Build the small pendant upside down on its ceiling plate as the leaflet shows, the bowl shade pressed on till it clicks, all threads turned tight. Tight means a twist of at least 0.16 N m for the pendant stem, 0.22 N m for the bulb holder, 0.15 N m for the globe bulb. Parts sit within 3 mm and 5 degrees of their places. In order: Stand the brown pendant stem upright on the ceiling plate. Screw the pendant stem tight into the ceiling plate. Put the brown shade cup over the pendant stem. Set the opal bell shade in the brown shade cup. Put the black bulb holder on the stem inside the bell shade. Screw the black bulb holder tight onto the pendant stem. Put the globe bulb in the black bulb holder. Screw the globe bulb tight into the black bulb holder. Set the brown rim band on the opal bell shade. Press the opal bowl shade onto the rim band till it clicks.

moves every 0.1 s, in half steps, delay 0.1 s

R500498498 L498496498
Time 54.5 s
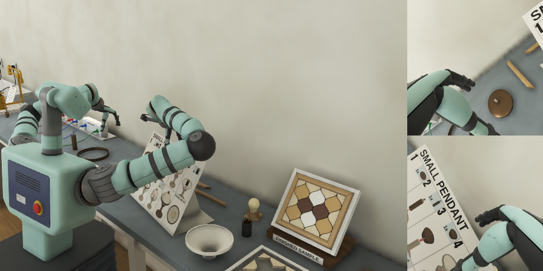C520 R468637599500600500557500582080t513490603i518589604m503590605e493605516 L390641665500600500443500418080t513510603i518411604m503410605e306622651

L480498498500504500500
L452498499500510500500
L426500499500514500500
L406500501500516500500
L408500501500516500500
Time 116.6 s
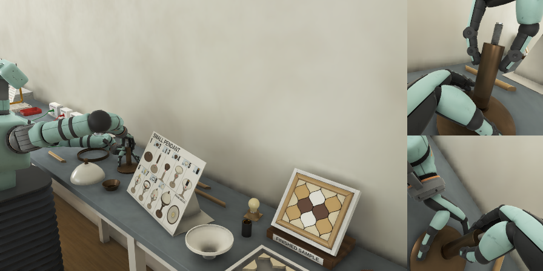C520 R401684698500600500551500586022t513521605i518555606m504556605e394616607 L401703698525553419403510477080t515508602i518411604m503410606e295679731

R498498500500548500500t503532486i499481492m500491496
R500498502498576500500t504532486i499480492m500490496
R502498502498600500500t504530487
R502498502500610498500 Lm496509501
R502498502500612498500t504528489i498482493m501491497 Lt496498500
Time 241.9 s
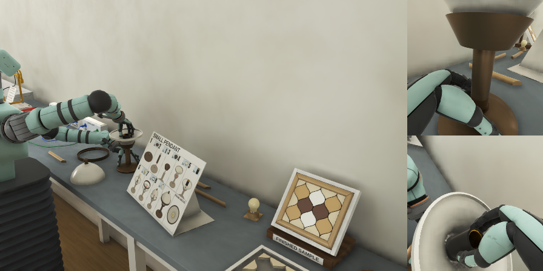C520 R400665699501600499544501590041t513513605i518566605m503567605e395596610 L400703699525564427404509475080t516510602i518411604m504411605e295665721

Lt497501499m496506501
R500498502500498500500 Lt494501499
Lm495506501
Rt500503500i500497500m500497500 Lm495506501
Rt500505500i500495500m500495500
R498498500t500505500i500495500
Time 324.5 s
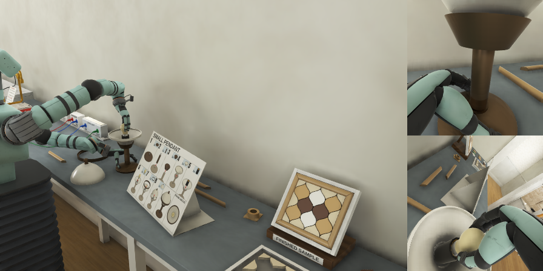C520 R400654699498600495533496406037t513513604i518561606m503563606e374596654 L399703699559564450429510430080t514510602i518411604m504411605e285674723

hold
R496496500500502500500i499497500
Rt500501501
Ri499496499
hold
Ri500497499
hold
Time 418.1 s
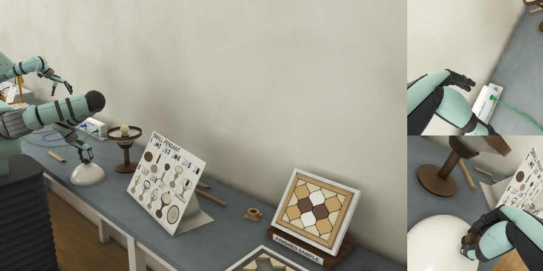C520 R355687672500600500596500474018t513524605i518555605m504554605e381604641 L296631781501600500406501466080t512510603i518411604m504411605e203609769

Rt503525490i499485494m500492497
Rt504534483i499479490m500489495
R500480498t504531485
R498456498i500480491m501490495
R498428496t504528487m501490496
R500406496t503526488i502480492
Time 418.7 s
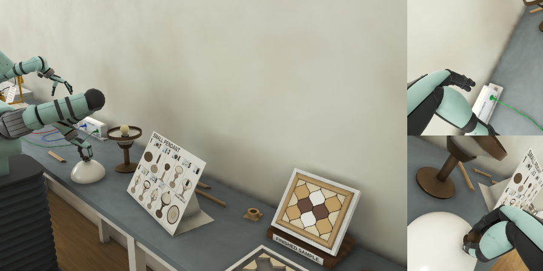C520 R355683673500600500596500474010t513529603i515553604m503552604e380601640 L296631781501600500406501466080t512510603i518411604m504411605e203609769

R500392496t502525488i502482493m501491496
R500386498t501522490i500484494m501492497
R500384498t502517493i494489496m501495498e480436446
R500384498t503513495i495491496m500496498
R500386498t503510497i497491497
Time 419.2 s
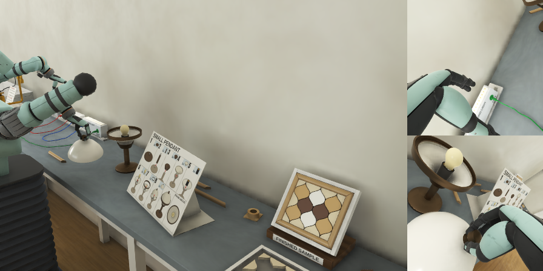C520 R355654672500600501597500474009t511530603i521552605m503552605e376582627 L296631781501600500406501466080t512510603i518411604m504411605e203609769

R500384498t502508497i498492497m501496498
R513394505500496500500t501508498m501495498
R534410515500492500500t501510497i498489497
R563440528500484500500t502514495i499487496m501494498
R587474542500478500500t502517493i499486495m501494497
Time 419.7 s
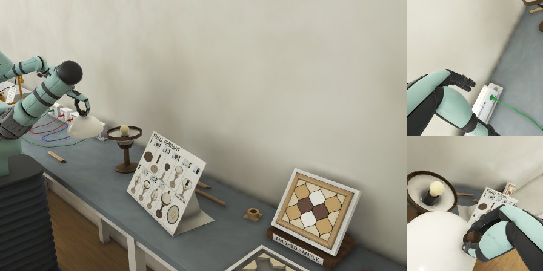C520 R358625674500600500597500477011t513528604i518553605m503552604e368568614 L295631781501600500406501466080t512510603i518411604m504411605e203609769

R601494546500476498500t502516494i499488496
R603502548502474498500i499489496
R599502548502472498500t501514495
R599500546502472498500
R593506543502476498500t501513495i499490496
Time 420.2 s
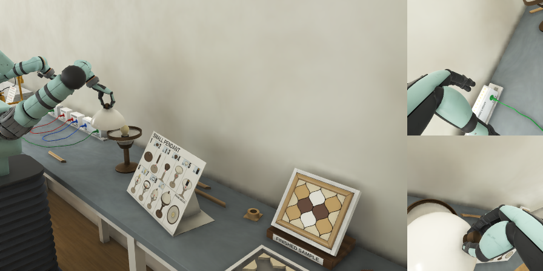C520 R385622687499600500600501500010t513529603i518552605m503552605e372573613 L296631781501600500406501466080t512510603i518411604m504411605e203609769

R587516542502478498500
R559532528502484498500m500495498
R523546512t501515495i499489496m500494498
R502536502502498498500t501517494i499487495m501493497
hold
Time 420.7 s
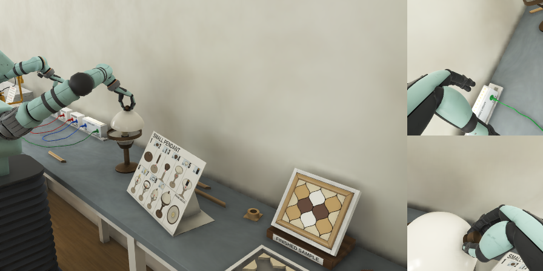C520 R404630696499600500599501516011t513528603i518552605m503552605e377581617 L296631781501600500406501466080t512510603i518411604m504411605e203609769

hold
R498496496t501516494i499488496
hold
Rt501515495i499489496m500494497
hold
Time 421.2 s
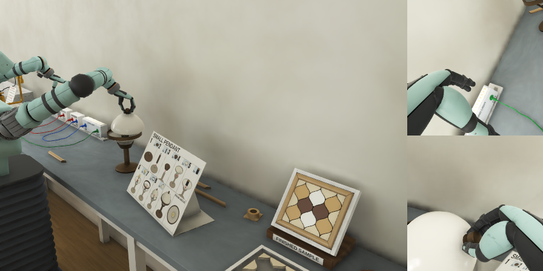C520 R404632696500600500599500517010t513528603i518552605m504552605e377582617 L296631781501600500406501466080t512510603i518411604m504411605e203609769

Rt501514495i499490496
hold
Rt501513496
hold
hold
Rt502514495
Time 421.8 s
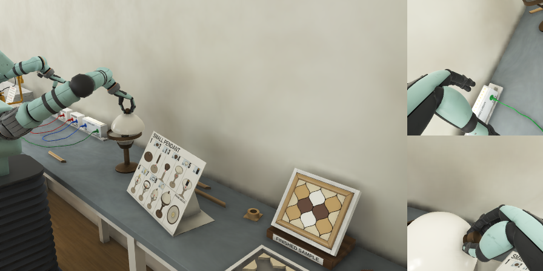C520 R404632696500600500599500517011t512528604i519552604m503552605e377582617 L296631781501600500406501466080t512510603i518411604m504411605e203609769

hold
hold
hold
hold
hold
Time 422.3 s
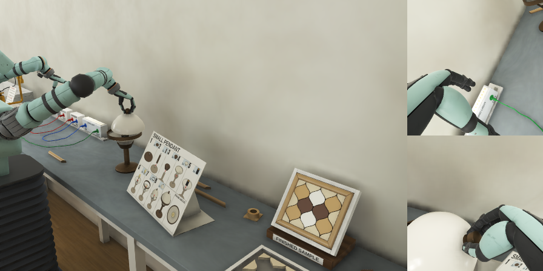C520 R404632696500600500599500517011t513528604i519552604m503552605e377582617 L296631781501600500406501466080t512510603i518411604m504411605e203609769

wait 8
R484502504496500496500
R471508509493500493500
R469508511491500493500i498489496m501493497
R473506509491500495500
R482500504
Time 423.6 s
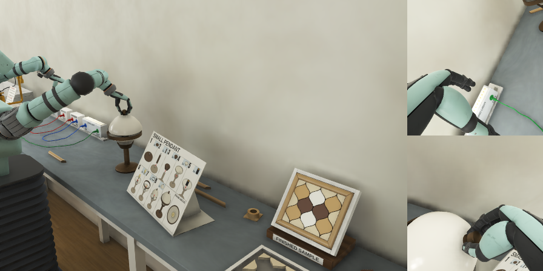C520 R399634698504600494598497517011t513528604i518552604m503552605e376581621 L296631781501600500406501466080t512510603i518411604m504411605e203609769

hold
R499496494500500500500
hold
hold
hold
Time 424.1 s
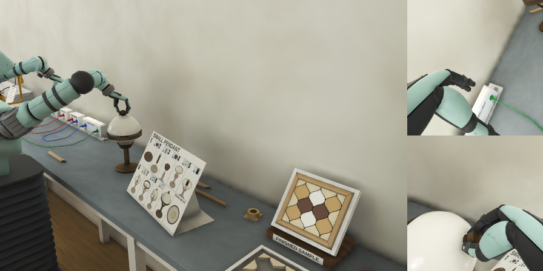C520 R398635698505600493598496517011t513528604i517552604m503551605e376580623 L296631781501600500406501466080t512510603i518411604m504411605e203609769

R498496498
R496496498
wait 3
Rt500514495
hold
hold
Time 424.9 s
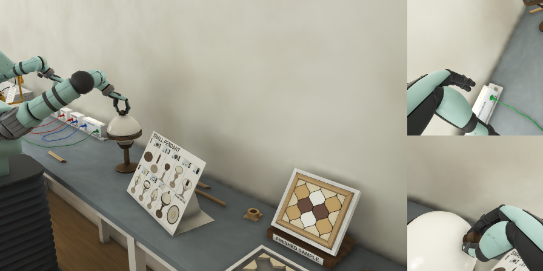C520 R397635699505600493598496517011t513528604i517552604m503551605e376580623 L296631781501600500406501466080t512510603i518411604m504411605e203609769

hold
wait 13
Rt499514495
hold
hold
hold
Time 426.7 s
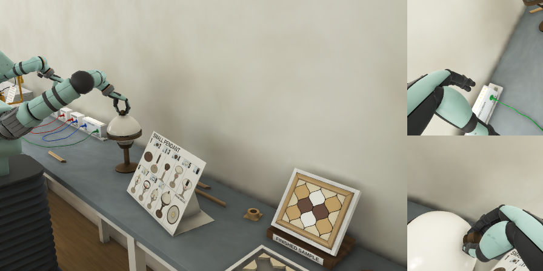C520 R397635699505600493598496517011t512528604i517552604m503552605e376580623 L296631781501600500406501466080t512510603i518411604m504411605e203609769

R500498498498500498500
R502500500494500499500
R500500500
R498502498
R500506498
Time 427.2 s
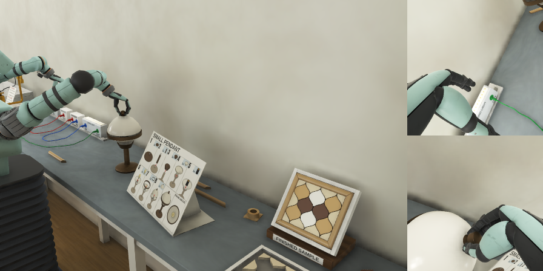C520 R398636699506599490598496517011t512528604i517552604m503552605e375580624 L296631781501600500406501466080t512510603i518411604m504411605e203609769

R500510498
R498506496
R498502496
hold
hold
